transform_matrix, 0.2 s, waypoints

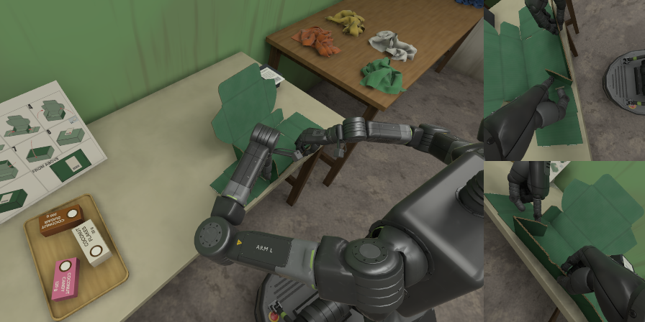R 449 -96 833, 10 6 -99, 84 53 11, 0, tips 17 42 124, 21 55 126, 2 50 124, -12 46 121, -27 50 109. L 415 137 847, -29 40 -87, -50 71 50, 0, tips 38 -83 86, 25 -149 90, 5 -41 64, -10 -38 58, -21 -38 55. Base. Camera 62 534 1644, 46 -40 -79, -55 -83 10
right matrix: -0.535 0.839 0.096 0.449 0.845 0.532 0.058 -0.096 -0.002 0.112 -0.994 0.833; gripper: 0.000; thumb: 0.017 0.042 0.124; index: 0.021 0.055 0.126; middle: 0.002 0.050 0.124; ring: -0.012 0.046 0.121; little: -0.027 0.050 0.109
left matrix: -0.814 -0.503 -0.291 0.415 -0.581 0.706 0.405 0.137 0.002 0.499 -0.867 0.847; gripper: 0.000; thumb: 0.038 -0.083 0.086; index: 0.025 -0.149 0.090; middle: 0.005 -0.041 0.064; ring: -0.010 -0.038 0.058; little: -0.021 -0.038 0.055
base: 0.000 0.000 0.000

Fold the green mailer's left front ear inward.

right matrix: -0.535 0.841 0.077 0.447 0.845 0.533 0.050 -0.097 0.001 0.092 -0.996 0.820; thumb: 0.022 0.081 0.100; index: 0.019 0.031 0.114; middle: 0.005 0.041 0.119; ring: -0.012 0.043 0.120; little: -0.028 0.051 0.109
left matrix: -0.814 -0.503 -0.289 0.414 -0.580 0.708 0.403 0.124 0.002 0.496 -0.868 0.846; index: 0.031 -0.152 0.084; ring: -0.010 -0.037 0.059
